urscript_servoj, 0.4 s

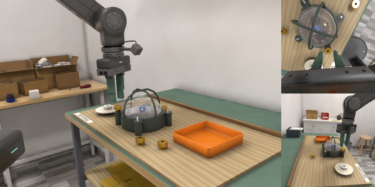R joints -29 31 97 0 52 55, 472 152 101, 0 0 -100, -43 -90 0, 31. Torso joints 413. Camera 616 -608 298, -9 97 -24, 100 8 -5
servoj([-0.5027, 0.5476, 1.6917, -0.0019, 0.8992, 0.9519])
rq_move(182)
set_torso([0.413])

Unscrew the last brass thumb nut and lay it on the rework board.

servoj([-0.5025, 0.5815, 1.7028, -0.0020, 0.8545, 0.9497])
